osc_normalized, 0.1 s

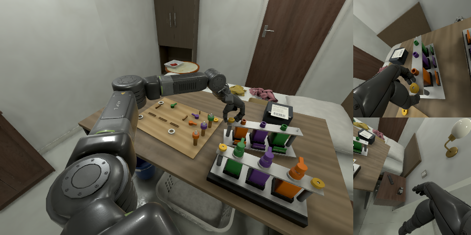R 364 -334 1191, 0 0 -100, 100 0 0, 96, tips 15 -12 123, 21 106 124, 4 106 125, -13 107 122, -28 104 102. L 558 352 968, 0 0 -100, -90 44 0, 34, tips 15 -22 124, 24 -71 125, 6 -71 125, -10 -40 66, -22 -39 59. Base. Head 54 37. Camera 61 71 1397, 44 65 -62, 81 -59 -3

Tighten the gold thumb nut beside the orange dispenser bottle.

[0.000, 0.000, 0.000, 0.000, 0.000, 0.000, -1.00, 0.000, 0.000, 0.000, 0.000, 0.000, 0.000, 0.000, 0.000, 0.000, 0.000, 0.000, 0.000, 0.000, 0.000, 0.000, -0.001, 0.001, -0.007, 0.008, 0.012, 0.222, 0.30, 0.000, 0.000, 0.000, 0.000, 0.000, 0.000, 0.000, 0.000, 0.000, 0.000, 0.000, 0.000, 0.000, 0.000, 0.000, 0.000, 0.000, 0.000, 0.000, 0.000]
